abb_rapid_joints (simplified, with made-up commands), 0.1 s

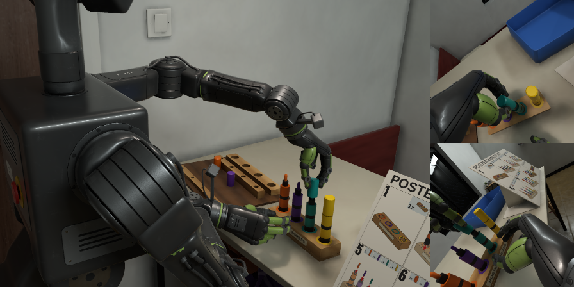R joints 32 -8 -74 76 131 107 -9, 505 35 844, 96 8 -28, 8 -100 0, 33, tips 15 23 124, 24 70 125, 6 71 125, -10 40 66, -22 39 59. L joints 91 19 -95 79 66 -64 67, 596 22 922, -11 -13 -99, -99 3 10, 17, tips 16 -31 124, 23 -63 125, 6 -63 125, -10 -43 56, -22 -41 51. Torso joints 392. Base. Camera -148 -699 1405, 50 79 -36, 85 -53 2
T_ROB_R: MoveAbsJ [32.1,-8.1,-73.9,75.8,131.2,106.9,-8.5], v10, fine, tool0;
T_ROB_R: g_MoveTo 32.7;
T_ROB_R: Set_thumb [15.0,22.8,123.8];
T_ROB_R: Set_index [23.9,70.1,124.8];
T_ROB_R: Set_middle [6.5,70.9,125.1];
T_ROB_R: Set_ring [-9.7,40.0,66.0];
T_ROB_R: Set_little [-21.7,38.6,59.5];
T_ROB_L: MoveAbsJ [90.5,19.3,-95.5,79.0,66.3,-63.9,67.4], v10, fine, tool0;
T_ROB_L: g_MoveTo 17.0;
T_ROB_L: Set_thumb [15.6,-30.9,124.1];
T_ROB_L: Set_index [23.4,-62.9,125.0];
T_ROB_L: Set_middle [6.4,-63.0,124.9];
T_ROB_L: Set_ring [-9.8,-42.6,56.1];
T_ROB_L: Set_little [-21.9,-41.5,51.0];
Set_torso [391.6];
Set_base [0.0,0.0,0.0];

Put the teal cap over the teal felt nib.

T_ROB_R: g_MoveTo 32.6;
T_ROB_R: Set_thumb [14.9,22.9,123.8];
T_ROB_R: Set_index [24.0,70.8,124.8];
T_ROB_R: Set_middle [6.4,71.2,125.0];
T_ROB_R: Set_ring [-9.7,40.3,65.4];
T_ROB_R: Set_little [-21.6,38.6,59.5];
T_ROB_L: MoveAbsJ [90.1,19.3,-95.6,79.1,65.9,-63.7,67.7], v40, fine, tool0;
T_ROB_L: g_MoveTo 2.2;
T_ROB_L: Set_thumb [16.7,-45.6,119.8];
T_ROB_L: Set_index [22.0,-54.3,122.3];
T_ROB_L: Set_middle [6.1,-55.6,122.1];
T_ROB_L: Set_ring [-9.9,-42.1,56.3];
T_ROB_L: Set_little [-21.5,-41.5,50.9];
Set_base [0.2,0.0,0.0];
